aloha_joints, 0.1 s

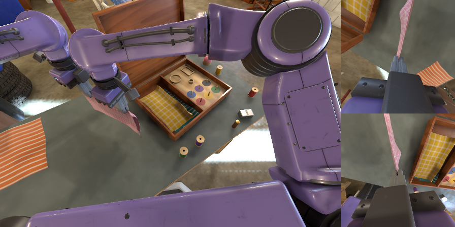R joints 125 -3 74 84 -25 -94 50, 403 117 198, 0 0 -100, 83 -55 0, 2. L joints 136 50 52 104 -32 -101 -49, 487 242 198, 0 0 -100, -83 55 0, 2. Torso joints 681. Base. Camera 120 -8 583, 53 -6 -84, -12 -99 0
[2.375, 0.870, 0.906, 1.822, -0.554, -1.756, -0.857, 0.02, 2.179, -0.050, 1.292, 1.468, -0.432, -1.641, 0.873, 0.02, 0.681, 0.000, 0.000, 0.000]

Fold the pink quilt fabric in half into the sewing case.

[2.377, 0.873, 0.906, 1.825, -0.555, -1.755, -0.857, 0.03, 2.180, -0.051, 1.292, 1.469, -0.431, -1.642, 0.875, 0.03, 0.681, 0.000, 0.000, -0.104]
